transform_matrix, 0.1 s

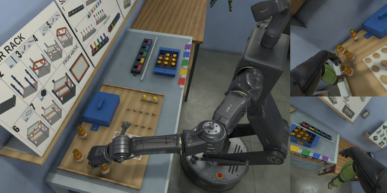R 313 -371 1168, 0 0 -100, 100 0 0, 96, tips 15 -12 123, 21 106 124, 4 106 125, -13 107 122, -28 104 102. L 447 706 943, 0 -1 -100, -96 -26 0, 37, tips 15 -21 124, 24 -73 125, 6 -73 126, -10 -40 66, -22 -39 60. Base. Camera 112 956 1778, 32 -58 -75, -88 -48 0
right matrix: 0.000 1.000 0.000 0.313 1.000 0.000 0.000 -0.371 0.000 0.000 -1.000 1.168; gripper: 0.096; thumb: 0.015 -0.012 0.123; index: 0.021 0.106 0.124; middle: 0.004 0.106 0.125; ring: -0.013 0.107 0.122; little: -0.028 0.104 0.102
left matrix: 0.264 -0.964 0.003 0.447 -0.964 -0.264 -0.011 0.706 0.012 0.000 -1.000 0.943; gripper: 0.037; thumb: 0.015 -0.021 0.124; index: 0.024 -0.073 0.125; middle: 0.006 -0.073 0.126; ring: -0.010 -0.040 0.066; little: -0.022 -0.039 0.060
base: 0.000 0.000 0.000

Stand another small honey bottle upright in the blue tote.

left matrix: 0.265 -0.964 0.004 0.447 -0.964 -0.265 -0.011 0.706 0.011 -0.001 -1.000 0.943; ring: -0.010 -0.040 0.065; little: -0.022 -0.039 0.059
